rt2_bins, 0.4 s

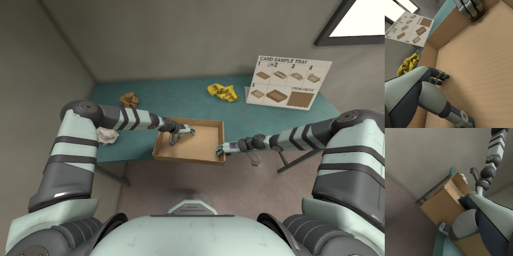R 400 -157 820, 2 28 -96, 8 96 28, 15, tips 14 27 103, 19 54 105, 4 55 103, -10 54 102. L 516 36 811, 2 -2 -100, -46 89 -3, 81, tips 14 14 102, 17 -87 105, 4 -94 103, -10 -90 103. Base. Head 0 55. Camera 122 -2 1466, 57 0 -82, 0 -100 0

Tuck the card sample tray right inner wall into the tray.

0 128 128 127 114 129 127 255 128 128 128 128 128 128 128 128 128 128 128 128 128 128 128 128 128 128 11 128 128 128 128 128 128 128 128 128 128 128 128 128 128 128 128 128
